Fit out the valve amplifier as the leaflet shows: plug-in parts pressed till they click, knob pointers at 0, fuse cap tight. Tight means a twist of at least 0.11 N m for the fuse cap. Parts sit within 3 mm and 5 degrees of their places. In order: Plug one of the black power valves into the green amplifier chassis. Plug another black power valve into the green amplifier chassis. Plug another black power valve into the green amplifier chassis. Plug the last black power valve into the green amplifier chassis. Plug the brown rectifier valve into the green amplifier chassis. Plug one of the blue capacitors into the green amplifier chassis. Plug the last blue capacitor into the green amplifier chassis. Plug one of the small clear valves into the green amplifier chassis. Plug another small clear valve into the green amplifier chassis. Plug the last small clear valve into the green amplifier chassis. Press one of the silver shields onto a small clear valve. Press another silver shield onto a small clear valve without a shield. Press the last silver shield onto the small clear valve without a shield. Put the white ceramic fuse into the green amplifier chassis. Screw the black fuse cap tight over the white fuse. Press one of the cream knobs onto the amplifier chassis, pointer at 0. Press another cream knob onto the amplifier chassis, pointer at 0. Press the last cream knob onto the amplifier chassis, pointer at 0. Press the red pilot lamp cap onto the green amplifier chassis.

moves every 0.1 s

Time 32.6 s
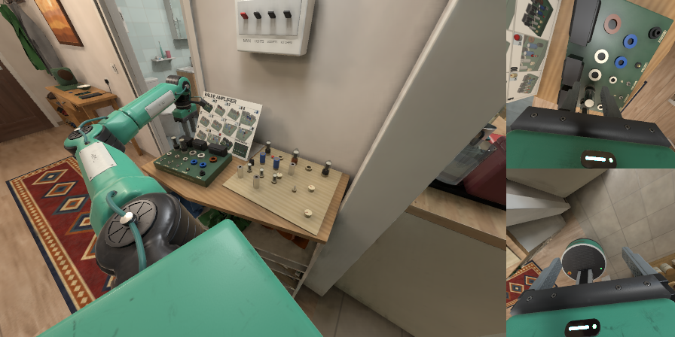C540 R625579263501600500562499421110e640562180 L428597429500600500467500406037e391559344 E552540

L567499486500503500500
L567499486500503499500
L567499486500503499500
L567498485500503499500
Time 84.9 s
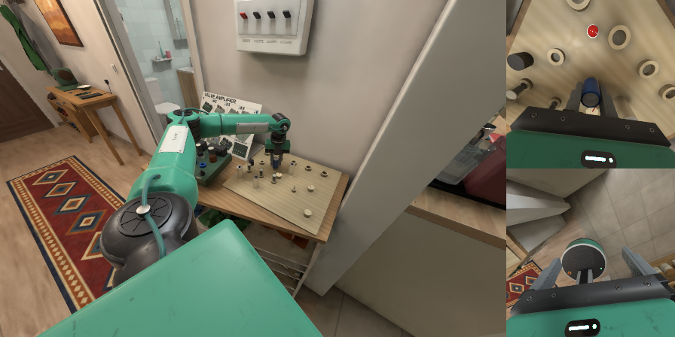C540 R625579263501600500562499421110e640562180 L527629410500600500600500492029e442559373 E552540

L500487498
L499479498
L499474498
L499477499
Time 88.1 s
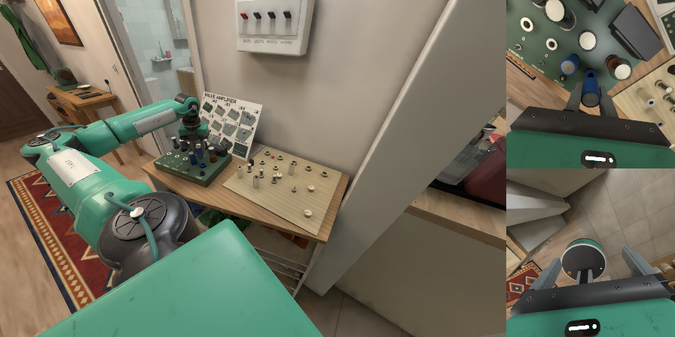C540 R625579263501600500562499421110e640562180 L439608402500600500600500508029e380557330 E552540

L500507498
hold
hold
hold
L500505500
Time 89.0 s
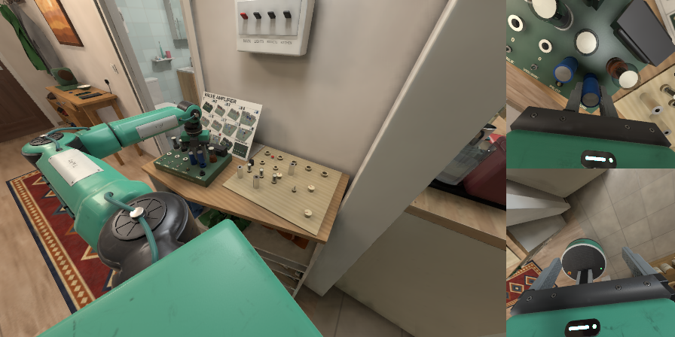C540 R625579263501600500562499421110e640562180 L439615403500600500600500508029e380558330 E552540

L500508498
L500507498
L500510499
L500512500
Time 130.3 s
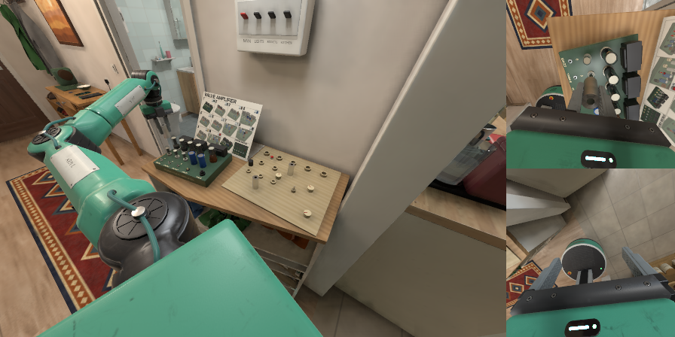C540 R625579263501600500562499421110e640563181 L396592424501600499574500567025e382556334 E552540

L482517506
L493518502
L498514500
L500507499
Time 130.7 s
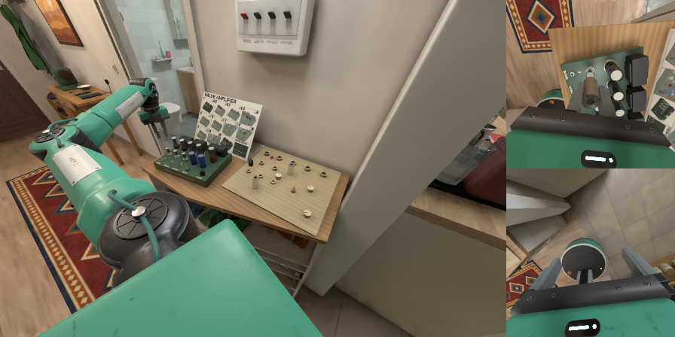C540 R625579263501600500562499421110e640563181 L391599426500600500574500567025e382556334 E552540

L500502498
hold
hold
L500504499
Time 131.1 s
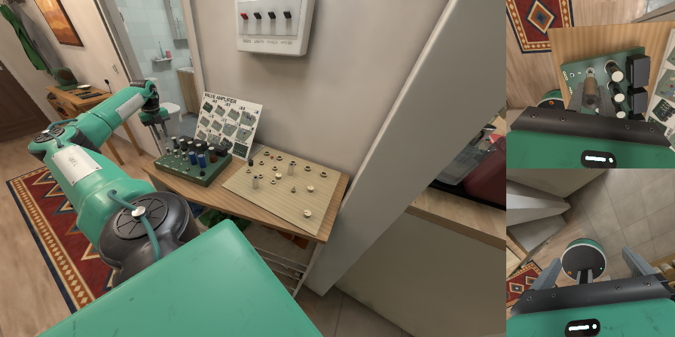C540 R625579263501600500562499421110e640563181 L391600426500600500574500567025e382556334 E552540

L500509499
L500511499
L500509499
L500508499
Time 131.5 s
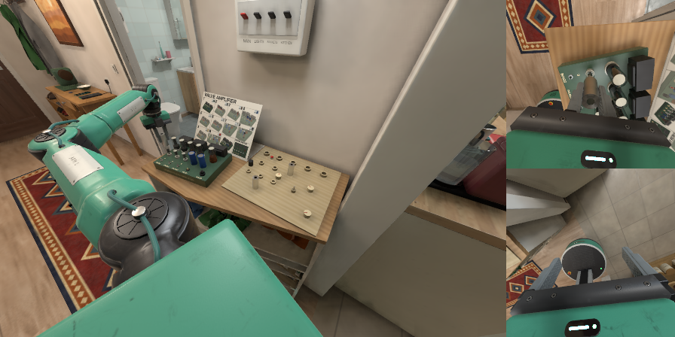C540 R625579263501600500562499421110e640563181 L391604426500600500574500567025e382556333 E552540

L500509498
L500514499
L500518499e500505500
Re500498501 L500518499
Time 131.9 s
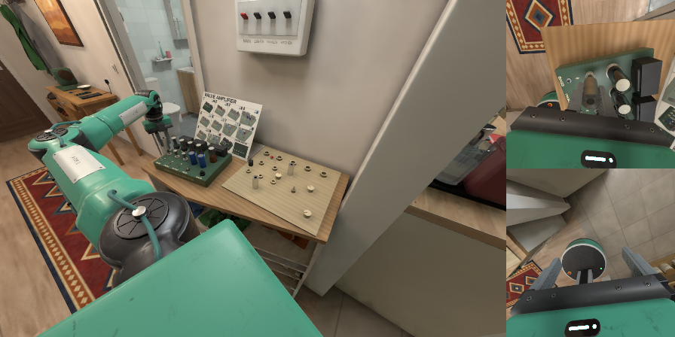C540 R625579263501600500562499421110e640563181 L391610426500600500574500567025e382556333 E552540

L500515499e501503501
Re500499500 L500510499e501503501
L500509498
L500507499
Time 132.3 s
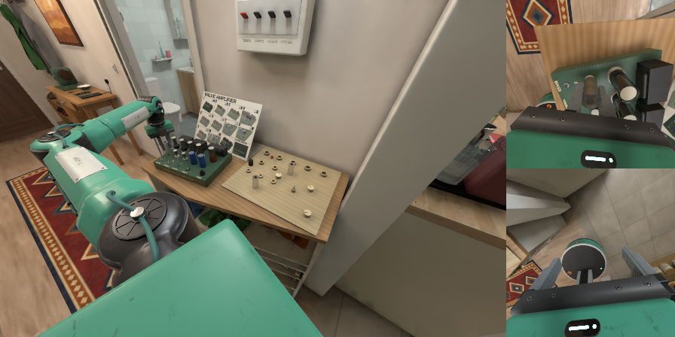C540 R625579263501600500562499421110e640562181 L391616426500600500574500567025e382558333 E552540

L499508498
L500507499
L500507499
hold
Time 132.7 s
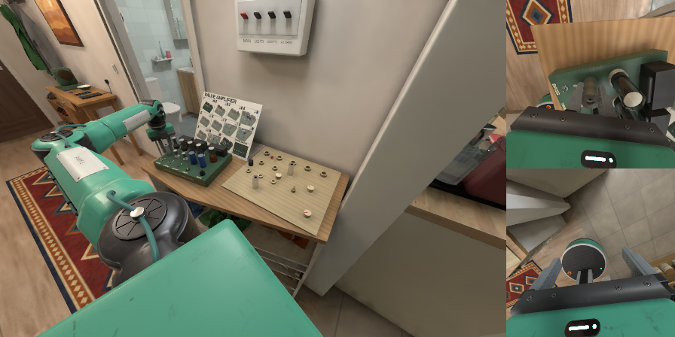C540 R625579263501600500562499421110e640562181 L391619426500600500574500567025e382558334 E552540

hold
hold
L500500499
L500498499
L500497499
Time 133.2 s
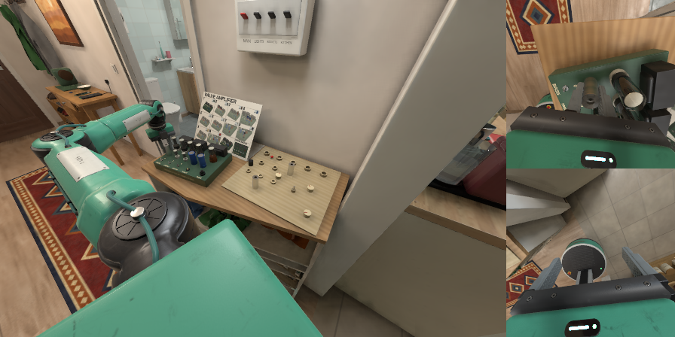C540 R625579263501600500562499421110e640562181 L391619426500600499574500567025e382558334 E552540

hold
hold
L501498499
L501499499
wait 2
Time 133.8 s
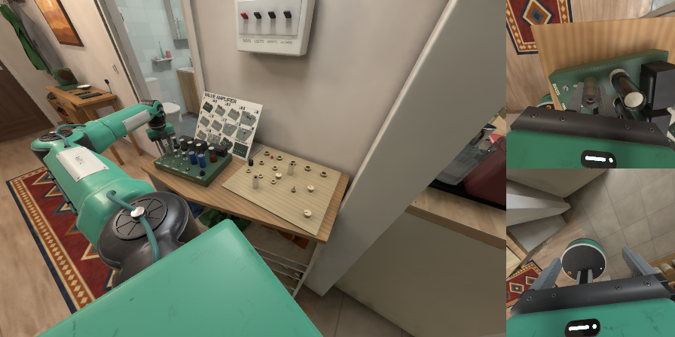C540 R625579263501600500562499421110e641562181 L391619426500600500574500567025e382557333 E552540

L500499499501500500514
L500499499501500500512
L500499499
hold
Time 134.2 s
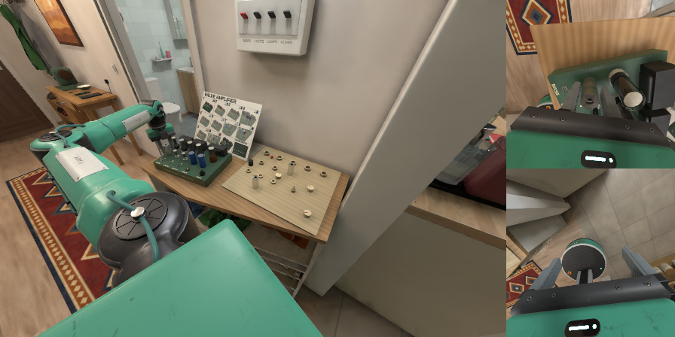C540 R625579263501600500562499421110e640562181 L391619426500600500575500567037e382557333 E552540

L500494499
L500486499
L500474498
L499460498e501498502
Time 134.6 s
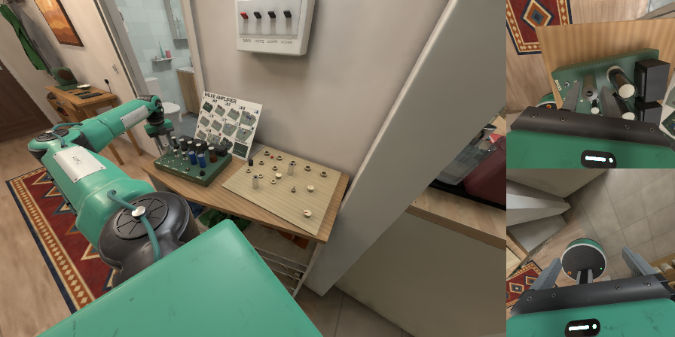C540 R625579263501600500562499421110e640562180 L391612426500600500574500567037e382557333 E552540

L501456497e501499502
L506464496
L518477491499501500500
L535487483
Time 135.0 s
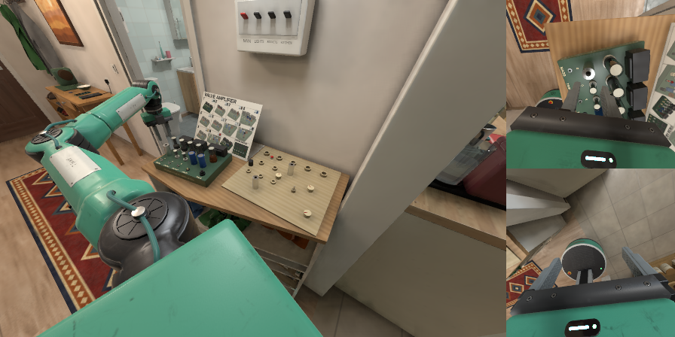C540 R625579263501600500562499421110e641563181 L396599424500600500575500566037e381556333 E552540

L550493476500501500500e494501492
L558496472500502500500e495503493
L562497471500503500511e498502498
L564498471e502501503
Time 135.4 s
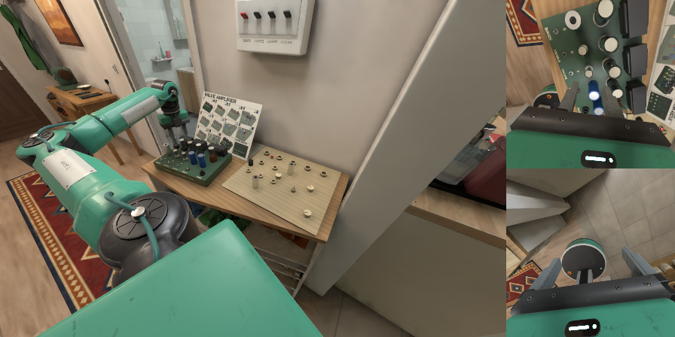C540 R625579263501600500562499421110e640562181 L420598413499600501577500564048e379556330 E552540

L564499471500502499500e504501507
L564499471499503499500e507501511
L564499470499503499500e509500515
L564499470500503499500e513499519
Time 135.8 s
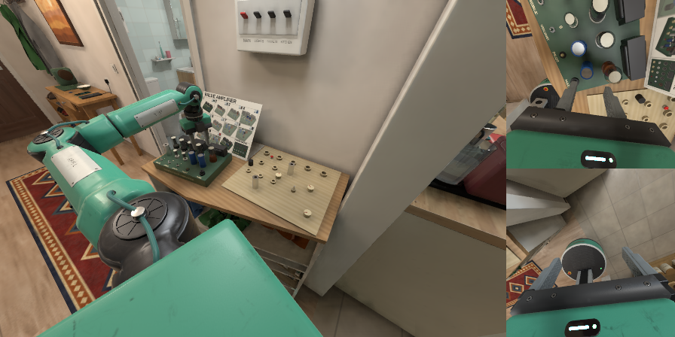C540 R625578263501600500562499421110e640562181 L446598401499600500579500561048e382556333 E552540

L564499470500503499500e516499523
L564499470e520499527
L564502471499502499500e525499530
L564505471500503499500e530499532
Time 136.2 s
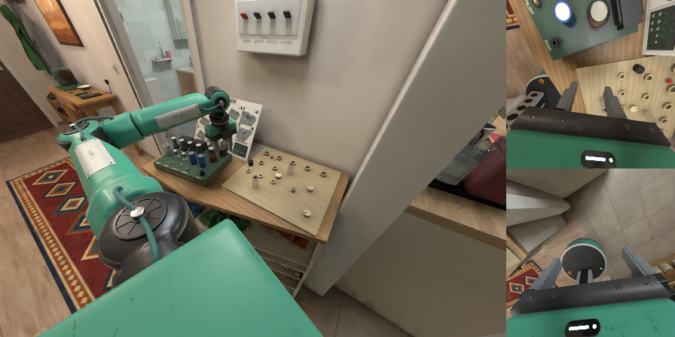C540 R625579263501600500562499421110e640562181 L472599389500600500581500558048e389556343 E552540

L563511471
L561517472500502500500
L553524475
L541530480
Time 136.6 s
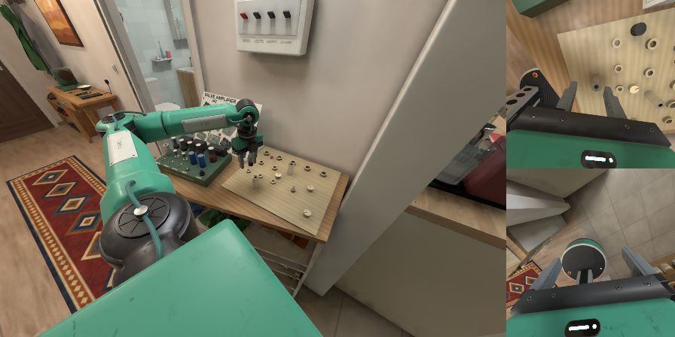C540 R625579263501600500562499421110e640562181 L496607379499600501583500556048e403556356 E552540

L526530487
L511523494
L502513498
L499505499
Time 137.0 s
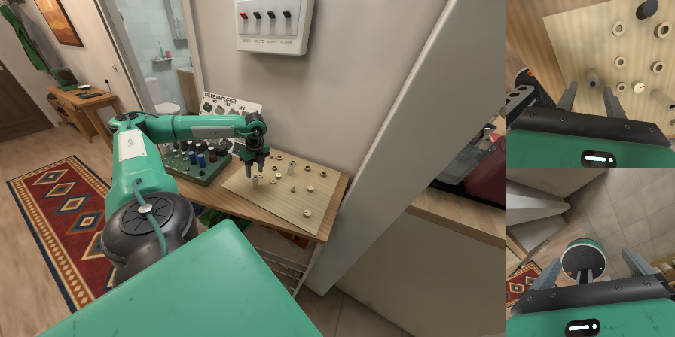C540 R625579263501600500562499421110e640562181 L500616376500600500582500557048e409557359 E552540

hold
hold
L501506499
L501514499
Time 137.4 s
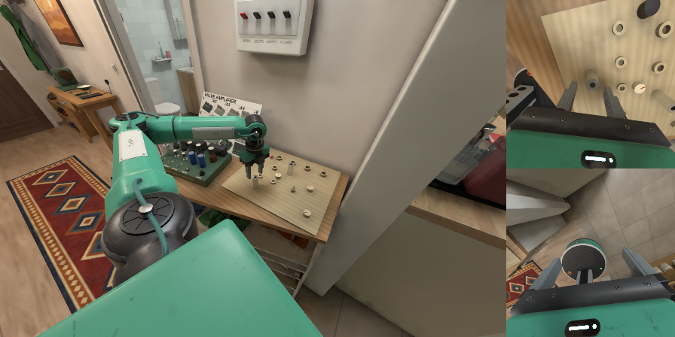C540 R625579263501600500562499421110e640562181 L500618377500600500583500557048e409557360 E552540

L500523499
L499526500
L500522499
L500515499
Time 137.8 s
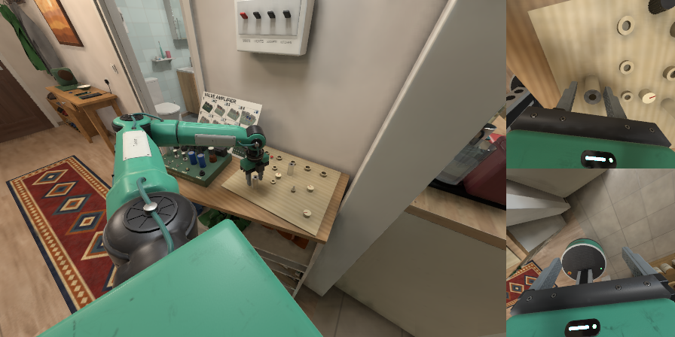C540 R625579263501600500562499421110e640562181 L501628377500600500583500556048e410558360 E552540

L500508499
L499503499
L500500499
hold
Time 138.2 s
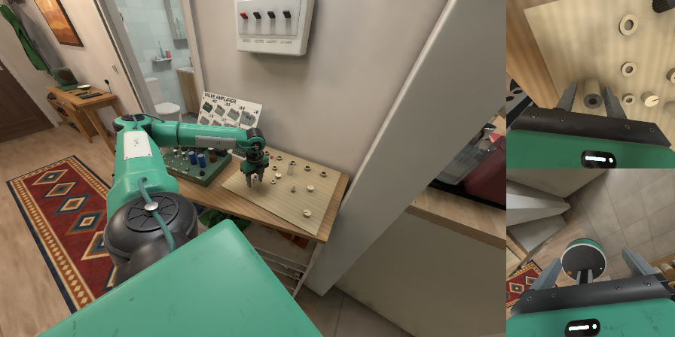C540 R625579263501600500562499421110e640562181 L501630377500600500583500557048e410558360 E552540

L500499498500501500460
L500499498500501500460
L500499499500500500460
L500499499500500500473
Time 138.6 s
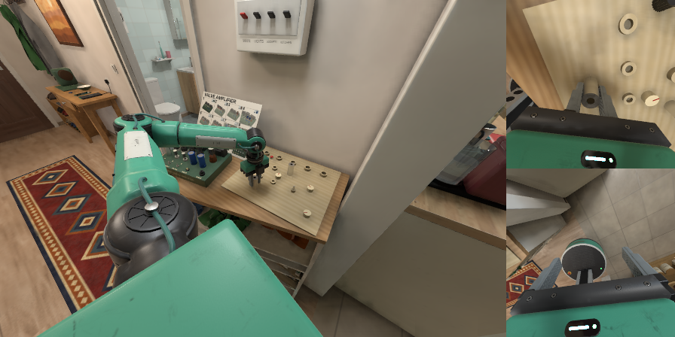C540 R625579263501600500562499421110e640562181 L501630377500600500583500556026e410558360 E552540

L499497499
L499492499
L500484499
L500472498
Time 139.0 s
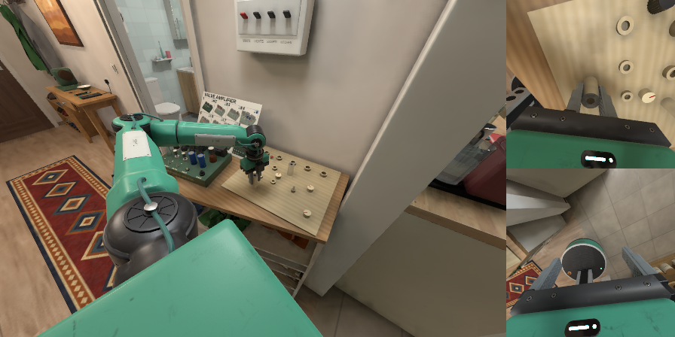C540 R625579263501600500562499421110e640562181 L501625377500600500583500556026e409558360 E552540

L500465498
L499469498
L500478498
L500489499
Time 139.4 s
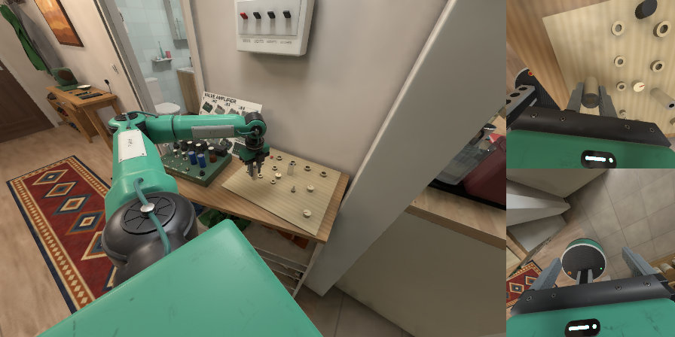C540 R625579263501600500562499421110e640562181 L500614377500600500583500556026e408557359 E552540

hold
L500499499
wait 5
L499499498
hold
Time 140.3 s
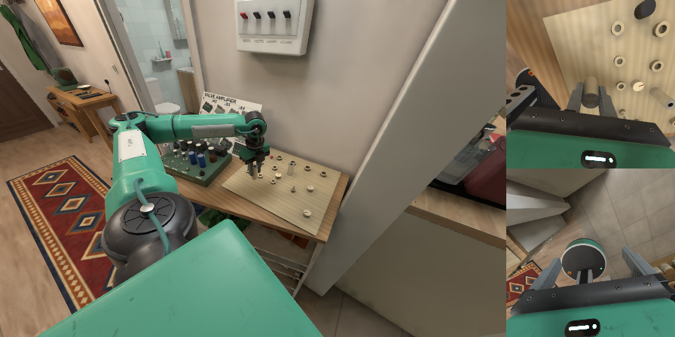C540 R625579263501600500562499421110e640562181 L500614377500600500583500556026e408557359 E552540

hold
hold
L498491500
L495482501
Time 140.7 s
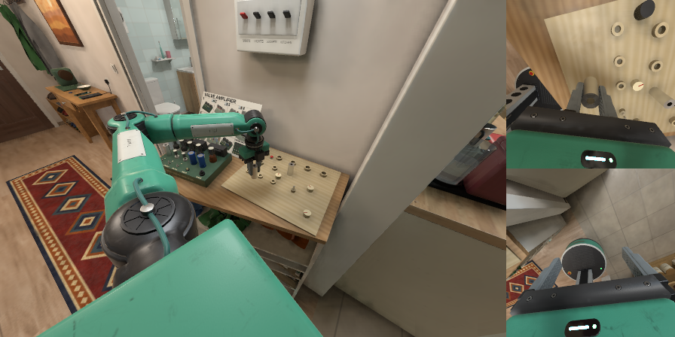C540 R625579263501600500562499421110e640562181 L500612377500600500583500556026e408557359 E552540

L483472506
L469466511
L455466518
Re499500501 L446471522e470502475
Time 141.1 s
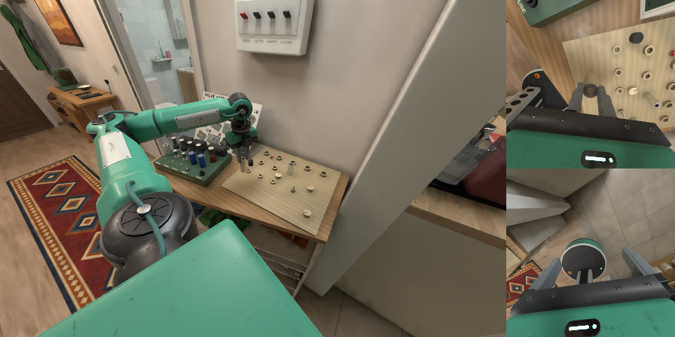C540 R625579263501600500562499421110e640562181 L486600383500600500583500556025e400555353 E552540

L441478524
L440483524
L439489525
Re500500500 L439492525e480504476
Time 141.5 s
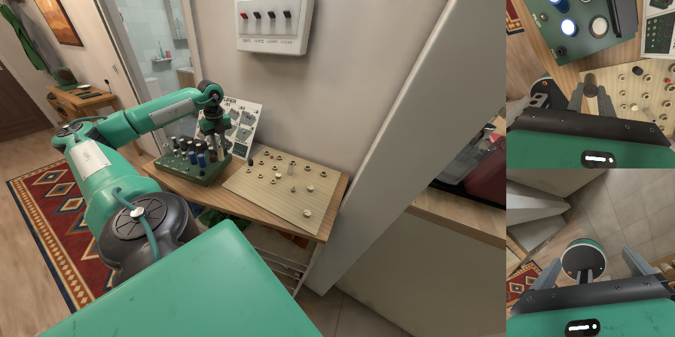C540 R625579263501600500562499421110e640562181 L461594394500600500583500556025e388556341 E552540

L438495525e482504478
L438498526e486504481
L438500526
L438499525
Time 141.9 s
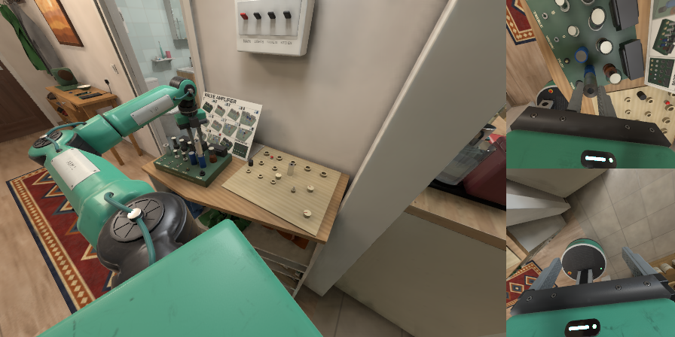C540 R625579263501600500562499421110e640562181 L435593406501600500583500556025e381558333 E552540

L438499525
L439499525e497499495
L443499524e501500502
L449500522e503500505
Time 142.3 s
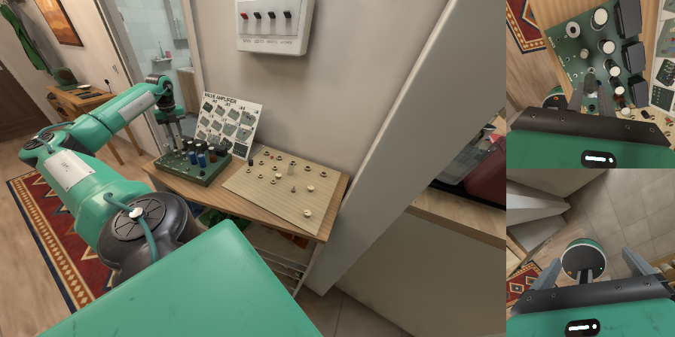C540 R625579263501600500562499421110e640562181 L411593416501600499583500556025e380557330 E552540

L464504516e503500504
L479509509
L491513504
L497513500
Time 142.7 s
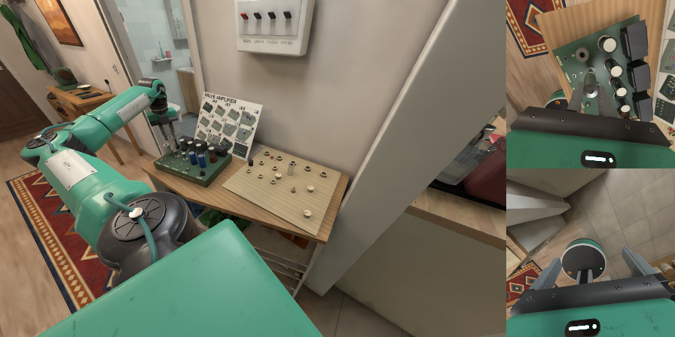C540 R625579263501600500562499421110e640562180 L402598420500600500583500556025e380557331 E552540

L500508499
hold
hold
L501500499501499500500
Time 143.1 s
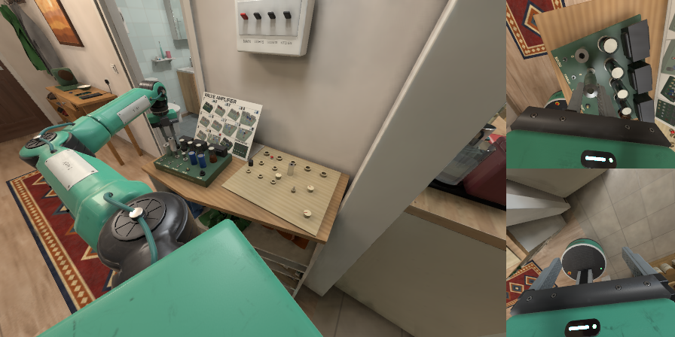C540 R625579263501600500562499421110e640562181 L402599420500600500583500556025e380557330 E552540

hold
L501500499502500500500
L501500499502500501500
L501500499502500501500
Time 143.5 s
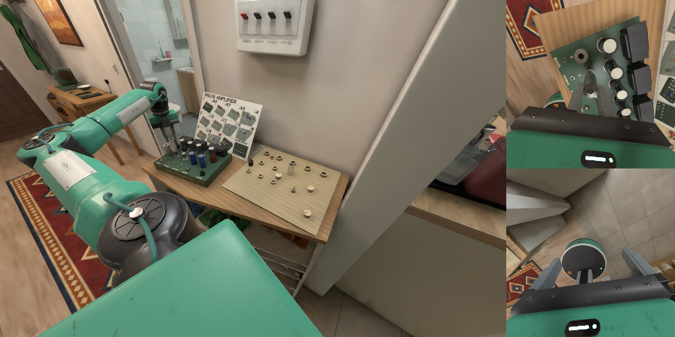C540 R625579263501600500562499421110e640562181 L403600420499600503583500556025e379557329 E552540

L500500498502500501500
L500507498
L500515499501500500500
L500518499
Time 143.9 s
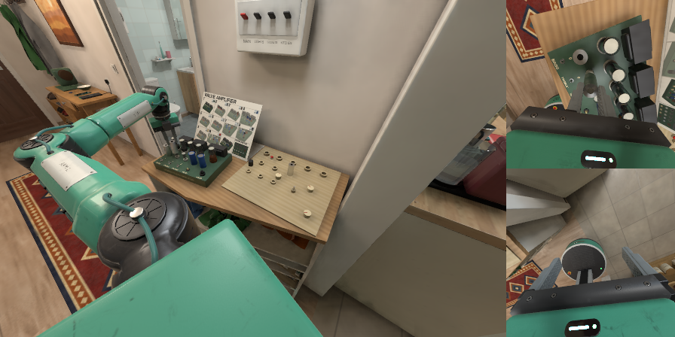C540 R625579263501600500562499421110e640562181 L403605420498600504583499556025e378557328 E552540

L500516499
L500512499e500503499
L500508498e501504502
L500507498
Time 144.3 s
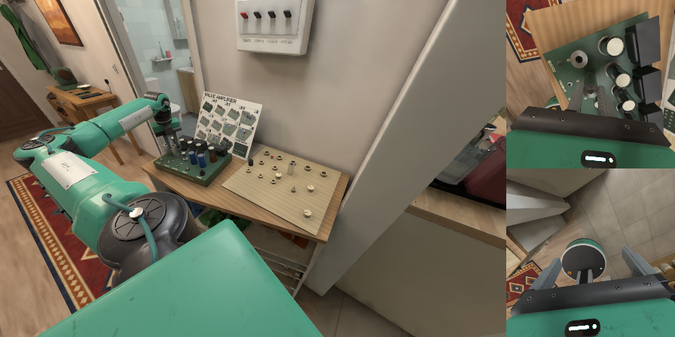C540 R625579263501600500562499421110e640562181 L403609420498600504583499556025e378558328 E552540

L500507499
L500508499
L500507499
hold
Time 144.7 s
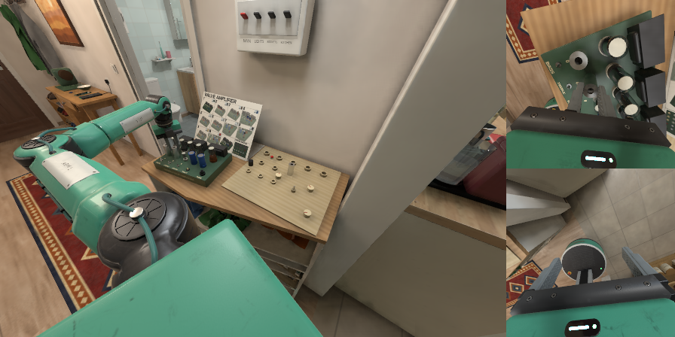C540 R625579263501600500562499421110e640562181 L403612421498600505583499556025e378558328 E552540

L500504499
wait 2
L500502499
L500499499
hold
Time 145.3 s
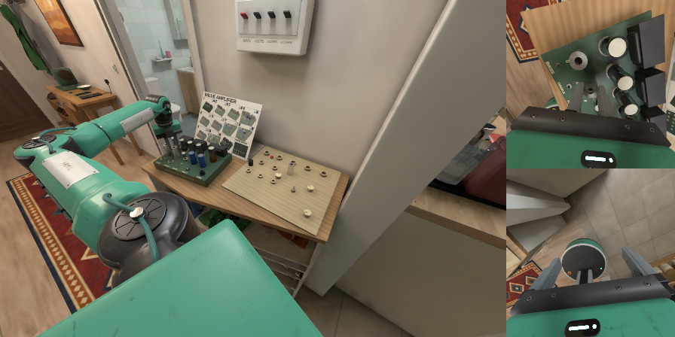C540 R625579263501600500562499421110e640562181 L403612421498600504583499556025e378558328 E552540

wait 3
L500500498
hold
hold
L500501499500500500514
L500501499500500500512
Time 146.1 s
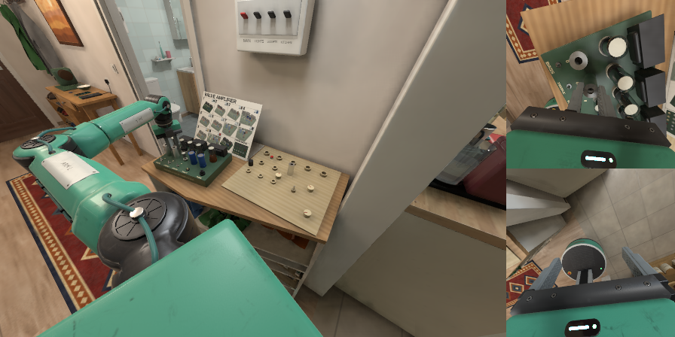C540 R625579263501600500562499421110e640562181 L403612420498600505583499556033e378558328 E552540

hold
L500498498
L500493498
L500486498
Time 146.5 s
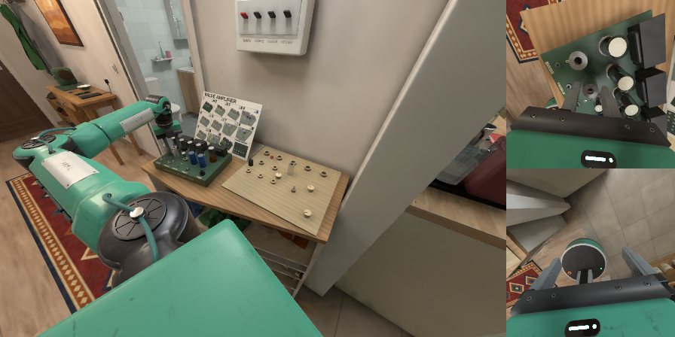C540 R625579263501600500562499421110e640562181 L403612420498600505583499556037e378558328 E552540

L507475498e502499503
L520463496e504501506
L537462493
L553472491
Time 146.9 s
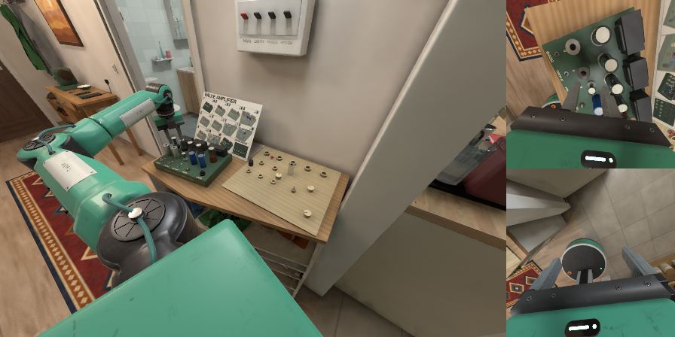C540 R625579263501600500562499421110e641562180 L411599419498600505583499556037e380558330 E552540

L563485489499500500511
L567494489
L568498489499500499500e518500524
L568499488e521501527
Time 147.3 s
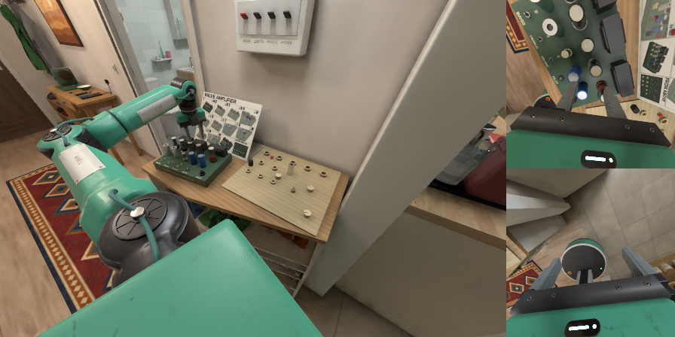C540 R625579263501600500562499421110e640562181 L438596415498600504583499556048e385556338 E552540

L568498488499500499500e524500529
L568498488e528497530
L569499489499500499500e532498531
L569499489499500499500
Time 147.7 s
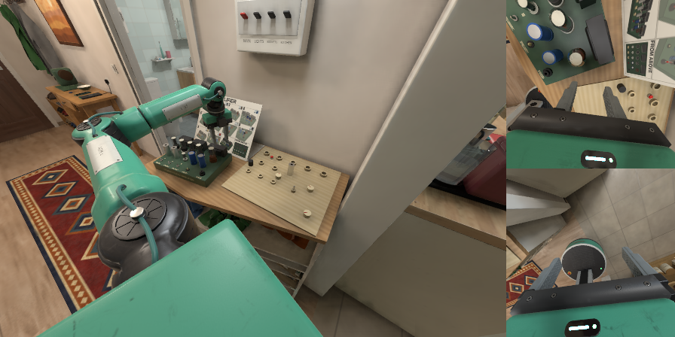C540 R625579263501600500562499421110e640562181 L466595410498600503582500557048e396556350 E552540

L568500488
L568501488499501499500
L568503488
L568505489499500499500e548498526
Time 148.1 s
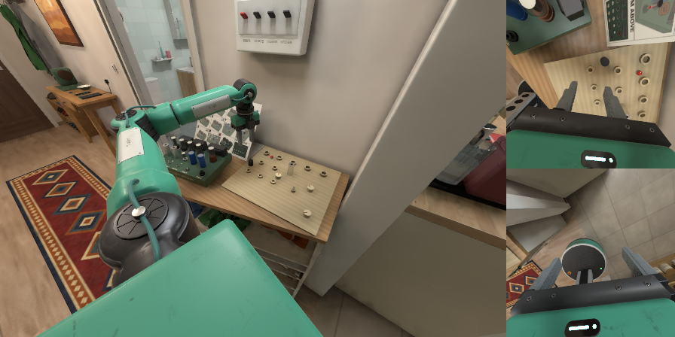C540 R625579263501600500562499421110e640562181 L495596406499600501583500556048e413555362 E552540

L567507489e550498524
L567509488499500499500e554498522
L566513488
L565517489
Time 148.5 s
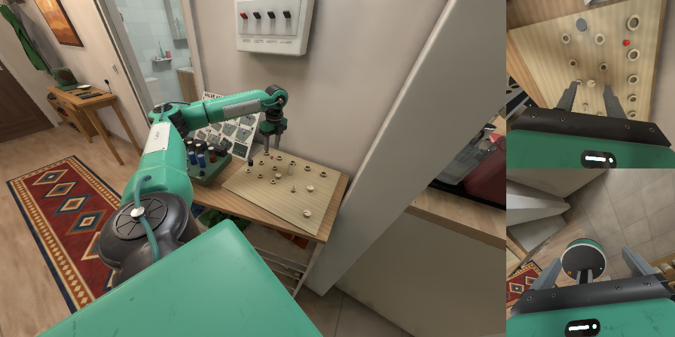C540 R625579263501600500562499421110e640562180 L523601402499600500583501556048e435555372 E552540

L558523490
L546529492
L529528494
L512522497
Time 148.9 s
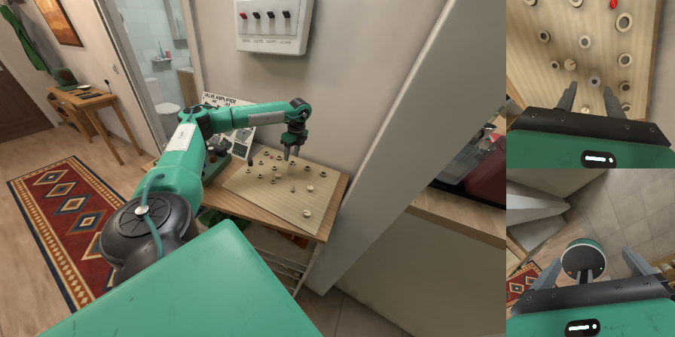C540 R624579263500600500562499421110e640562180 L542612398499600500583501556048e452558375 E552540

L502512499
L499505499500500499500
hold
hold
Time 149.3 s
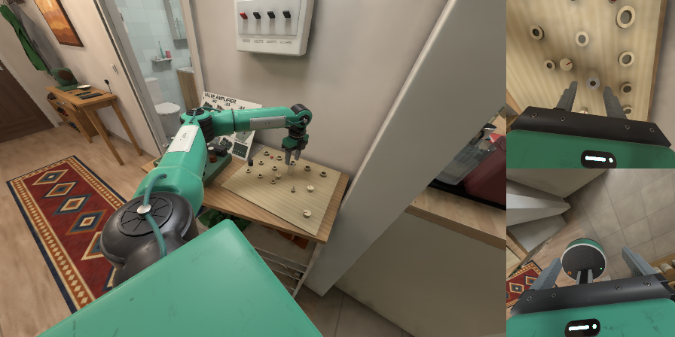C540 R625579263501600500562499421110e640562180 L543616398500600500583500556048e452560375 E552540

hold
L500505501
L501513503
L501523503
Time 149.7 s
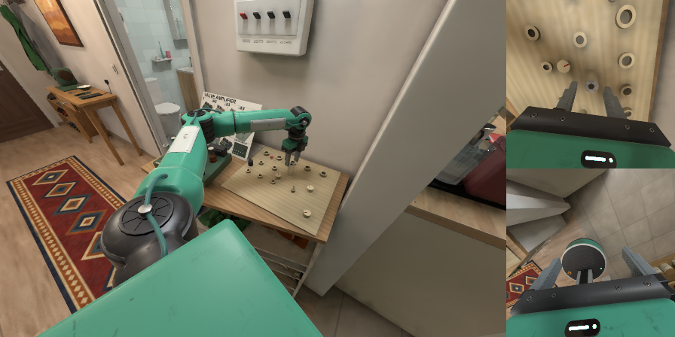C540 R625579263501600500562499421110e640562180 L544620399500600500583500556048e453561375 E552540

L501527501
L500523499
L499515499
L499508499
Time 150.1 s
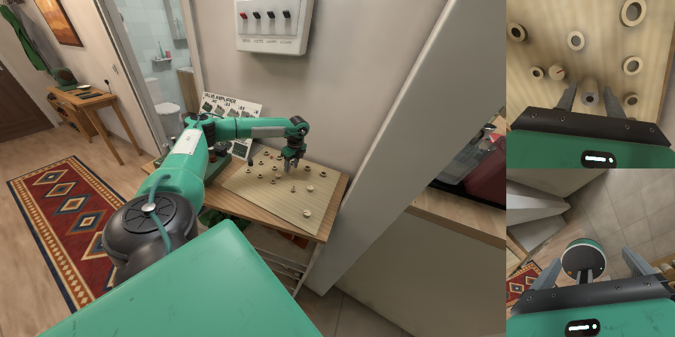C540 R625579263501600500562499421110e640562180 L544629400500600500583500556048e453564375 E552540

hold
L500501498
L500499499501500500460
L500499499501500500460
